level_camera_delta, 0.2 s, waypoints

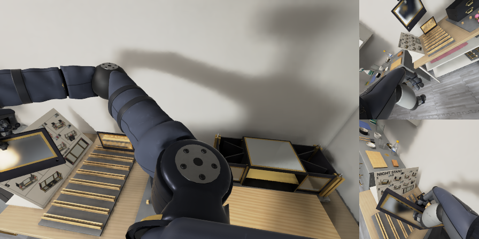R -485 322 319, -1 100 1, -35 -1 94, 3, tips 15 36 124, 25 53 126, 6 55 125, -10 43 56, -22 41 51. L -623 487 -122, -4 100 1, 8 1 -100, 17, tips 15 -31 124, 24 -63 125, 7 -63 125, -10 -40 66, -22 -39 59. Base. Head -81 37. Camera 768, 0 60 80, 100 0 0

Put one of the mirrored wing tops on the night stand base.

R511501438499487499497t502512496i498493497m499495498r500499500l500500500 L500500500500500500501t500500500i500500500m500500500r500500500l500500500 B500500500
